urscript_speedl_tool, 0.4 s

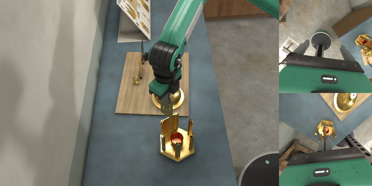R 17 742 520, 1 100 1, 66 -1 75, 2. L 302 626 89, 0 100 0, -65 0 76, 110. Base. Camera 1026, -8 80 59, 99 10 0

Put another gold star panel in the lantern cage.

speedl(in_tool([-0.079, -0.078, -0.002, 0.02, 0.00, -0.23]), a=5) # right
rq_move(255) # right
speedl(in_tool([-0.001, 0.001, 0.000, 0.00, 0.00, 0.00]), a=5) # left
rq_move(0) # left
set_base([0.000, 0.000, 0.000])
